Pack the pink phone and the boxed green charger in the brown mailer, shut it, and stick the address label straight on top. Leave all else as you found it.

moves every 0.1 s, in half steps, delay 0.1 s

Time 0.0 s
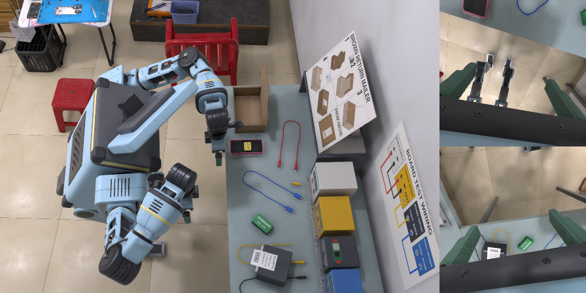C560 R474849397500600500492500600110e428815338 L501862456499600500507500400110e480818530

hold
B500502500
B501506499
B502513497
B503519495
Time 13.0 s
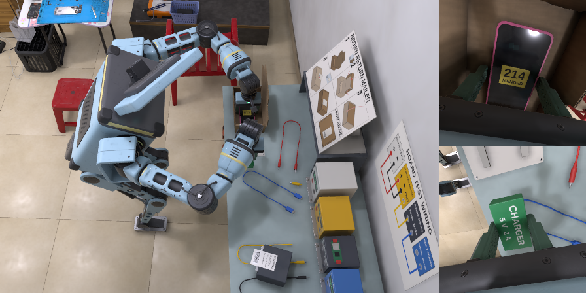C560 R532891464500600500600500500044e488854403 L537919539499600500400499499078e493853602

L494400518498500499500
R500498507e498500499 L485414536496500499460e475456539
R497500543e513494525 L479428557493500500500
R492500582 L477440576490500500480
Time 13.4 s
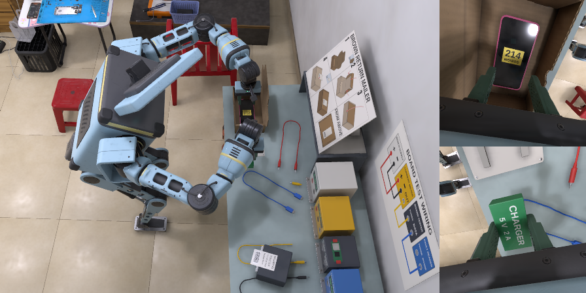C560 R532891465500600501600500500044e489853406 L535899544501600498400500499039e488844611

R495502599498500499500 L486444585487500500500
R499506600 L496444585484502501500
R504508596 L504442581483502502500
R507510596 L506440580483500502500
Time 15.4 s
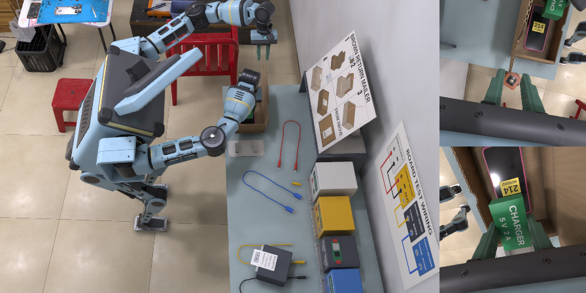C560 R535897528500600500600500500044e498853462 L554870576500594466400500500026e483841617

hold
R507528500
R514556501
R512568501
R506562499
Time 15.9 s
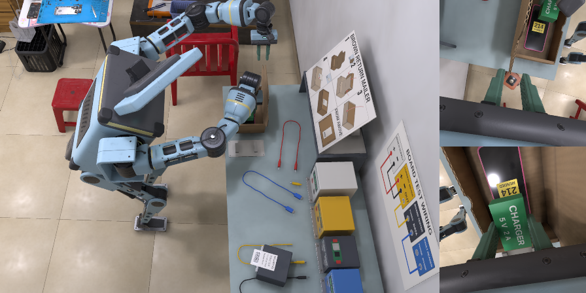C560 R537905529500600500600500500044e498858463 L554870576500594466400500500026e483841617

R501548498
R500532500500500500510 L500500500
R500516500500500500509
hold
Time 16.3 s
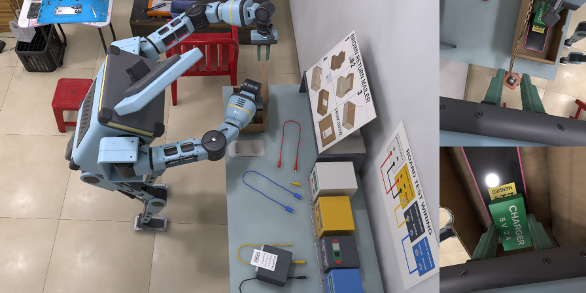C560 R537914529500600500600500500054e498862462 L554870576500594466400500500026e483841617

hold
hold
hold
R498456499
R496418492503500500484
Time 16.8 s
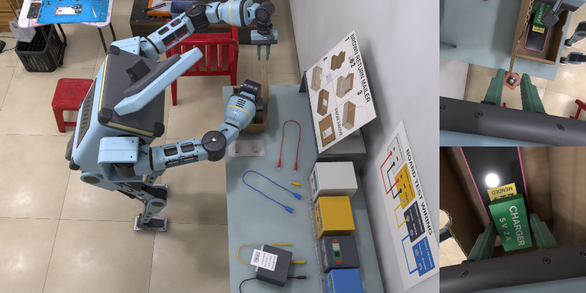C560 R537914528500600500600500500053e498862462 L554870576500594466400500500026e483841617

R487416467508500499500
R478436443514500501480
R480448427522500501500
R486458423529500502500
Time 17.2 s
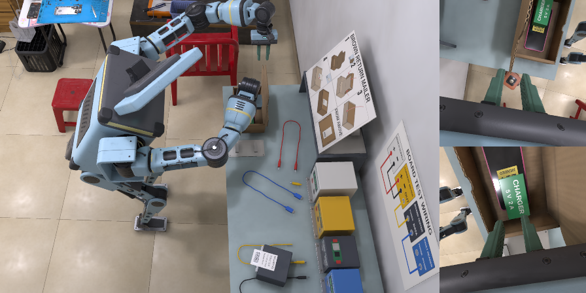C560 R534897520500600508600500500027e499855451 L554870576500594466400500500026e483841617

R494466425534500501500
R502472431536500502500
R507474435534500501500
R509474436534500501500
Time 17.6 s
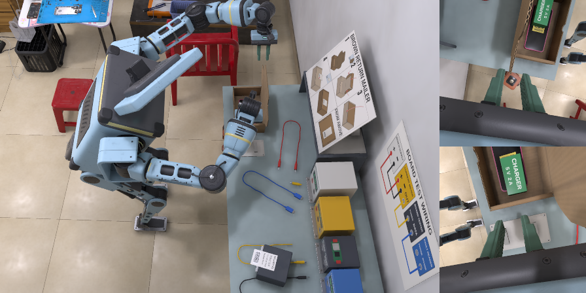C560 R534888503500593536600499500027e495860420 L554870576500594466400500500026e483841617

R512474441536500502500
R522476449534500501500
R543480470533498500500
R566484495530498500500
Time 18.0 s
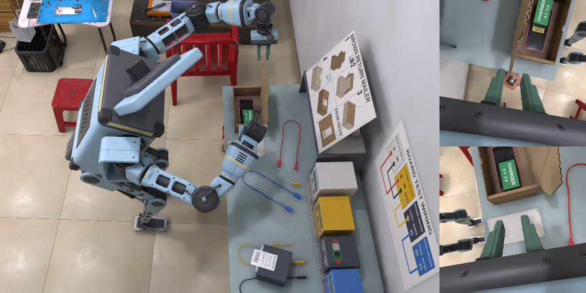C560 R539883492500581559600500500027e490866407 L554870576500594466400500500026e483841617

R581490522524500501500
R582496535517500501500
R552500527
R518500509503502500500
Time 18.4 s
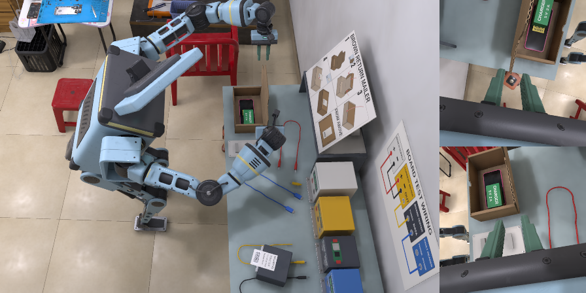C560 R555881497499572569600500501027e495867418 L555870576500594466400500500026e483841617

hold
hold
R500518523 L501526488e500506503
R500536546 L504554478e502516504
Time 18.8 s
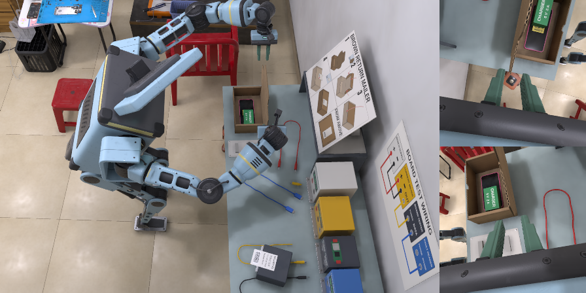C560 R555883498500572570600500500027e495868419 L554872575500594466400500500026e483842617

R501544548 L504562475
R500538540 L503552480
R499524522 L500532487
R500508507
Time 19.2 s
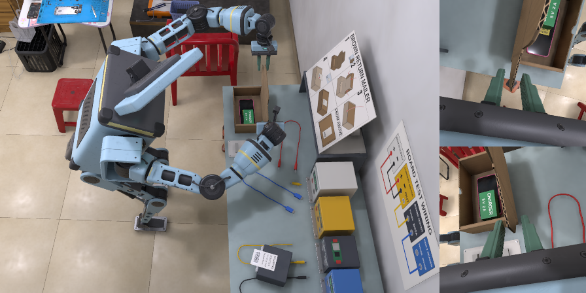C560 R555891507499572570600500500027e496872424 L555883571500594466400500500026e484846618

hold
hold
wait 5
R500500500500498500473 L500498500500498500474
hold
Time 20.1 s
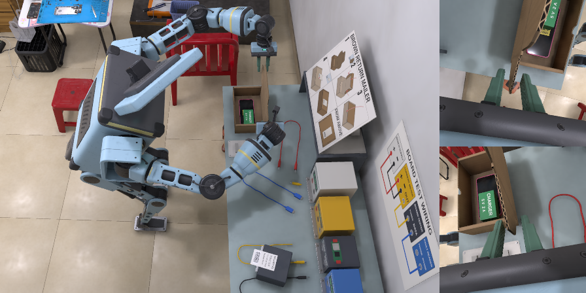C560 R555890507500572570600500500027e496872424 L555883571500594466400500500025e484846618

L499500502500500500500
hold
hold
hold
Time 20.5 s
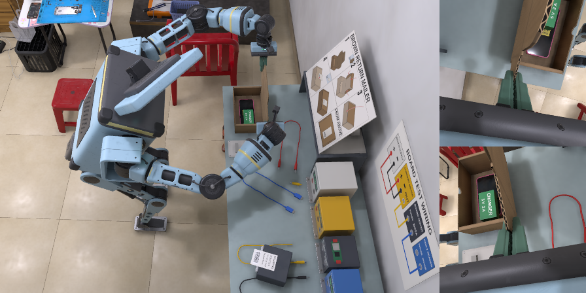C560 R555890507499572570600500501002e496872424 L555883571500594466400500499002e484846618

R498500499500510500500 L498502499500492500500
R496500499499524502500 L496502499500478500500
R492500501499532502500 L493502500500468500500
R489500501500536500500 L491502498500464500500
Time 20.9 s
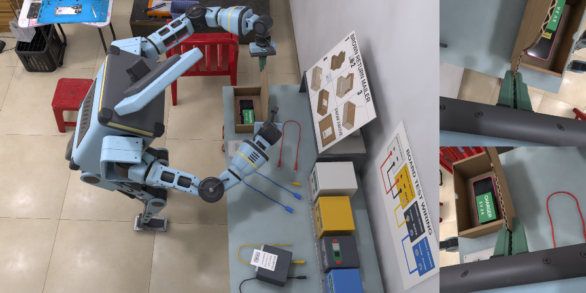C560 R554890507510572569599500486002e494873419 L554883571505594466401500485002e482846621

R488500503500538500500e488492463 L490502497500462500500
R489500504499538502500 L490502497500460500500
R489500504499540502500 L491502496500460500500e480488520
R491500506499540502500 L491502496500462500500
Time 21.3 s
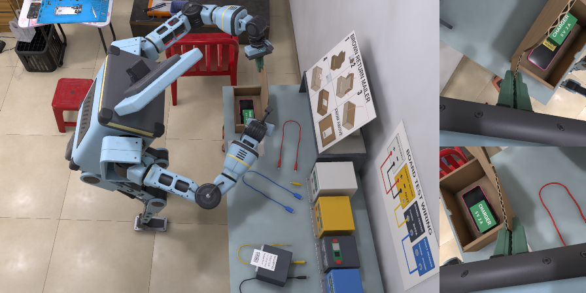C560 R551890508530571563591499458002e492871412 L552882570515594469410500457002e478845626

R491500506500538503500 L492502494500462500500
R491500506500538503500 L490502493500462500500
R492498507499538502500 L490502493500462500500
R494498508499540502500 L493502492499462502500
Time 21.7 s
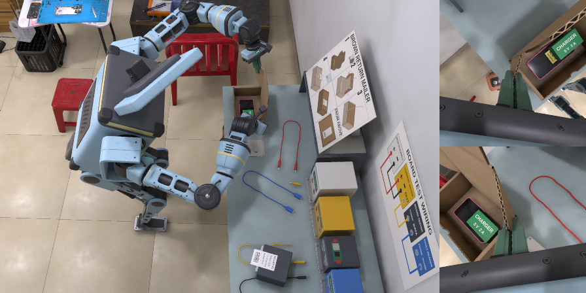C560 R549890509547571552575499434002e492869412 L550882569524594475426501432002e475844628

R493500510500540503500 L493502492500462503500
R493500510500538503500 L493502492502460501500
R494500511500538503500 L494502491502460501500e498482496
R494500511499538502500 L494502491500462500500
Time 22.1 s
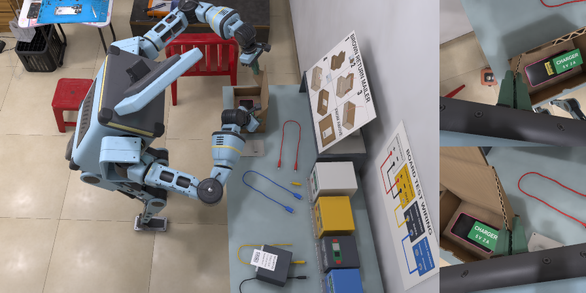C560 R548891511560571536552500415002e495868418 L548882567530594483450500414002e475841628

R494500511500538500500 L493504490501462498500
R493500510501538496500 L490504490499464494500
R491502511502536491500 L487506490499464492500
R490504510503534487500 L484508491498466486500
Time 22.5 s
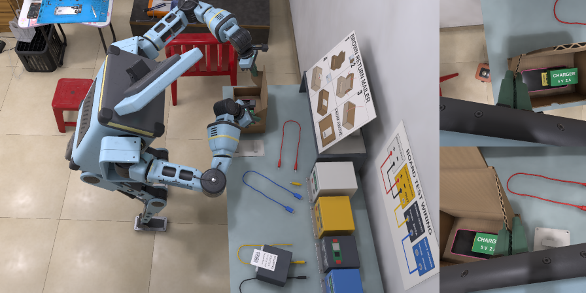C560 R546891513571568518526499403002e497868428 L546883565538592492476501403002e474840628

R490506510502532481500 L482510491497468480500
R487508510504528478500e507492540 L482514491495472476500
R486510509505524474500e507470533 L479516494496476472500
R487512507506520469500e506464535 L478520496496480469500
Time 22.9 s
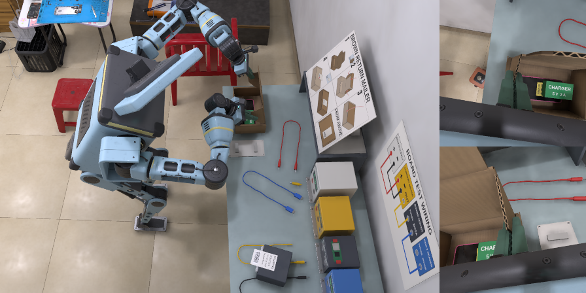C560 R544893515584554503503500400002e499866436 L542885563555583499498500400002e472840630

R488512506504514468500e504470534 L478522496498486470500
R488512503503508470500e502476530 L480522497499492472500
R489512501502502471500e502478524 L481522498501498473500
R492510501499498474500e501464526 L483522499501502476500
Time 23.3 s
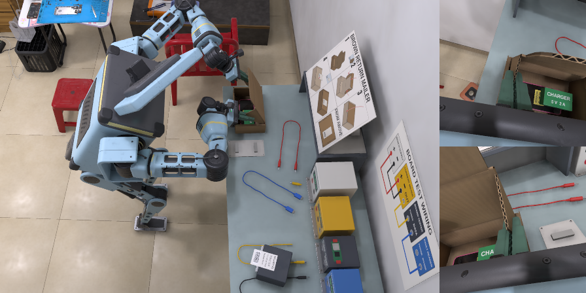C560 R541896516595532497496503400002e500861443 L538888562574568502505498400002e470845634

R494508501499496482500e500460520 L487518500503502482516
Re500478510 L494512501502502494500
R500502500498500499500 L500504500
R500500500
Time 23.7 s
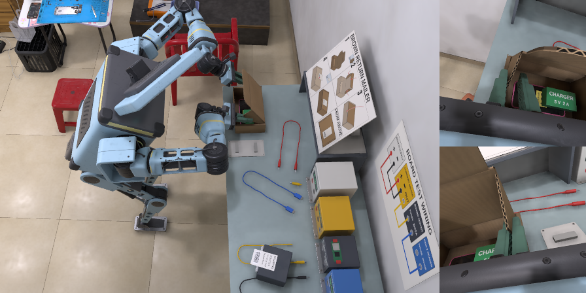C560 R540897516597525499498502400002e500856445 L536891562579561501503498400018e469847635

L483484502502502501500e490486507
L455460506503506502500e471472518
L452450514508514506507
L475462526511524511500
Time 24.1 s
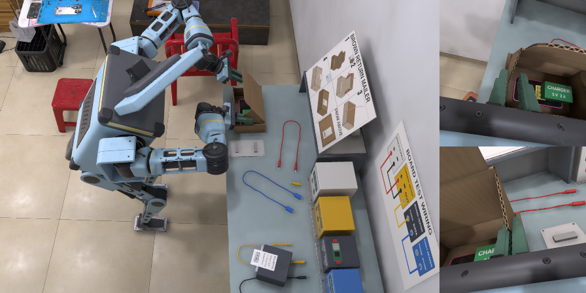C560 R540897516597525499498502400002e500855445 L529884564578563499498501400022e463843638

L497474533513530515508
L505478536513530515500
L506478535513532515504
L506476532516532515500
